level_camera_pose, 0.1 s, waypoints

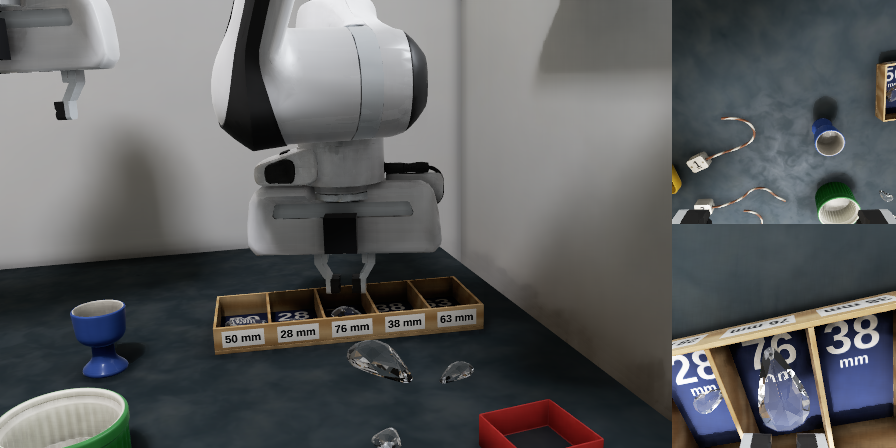R 2 215 661, 0 100 0, 100 0 -9, 13. L -310 17 637, 0 100 0, 100 0 -2, 80. Camera 267, -1 22 97, 100 4 0
R500554415500600500600500491013 L422504409500600500600500498080

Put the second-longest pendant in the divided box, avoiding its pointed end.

R500556416500600500600500490013
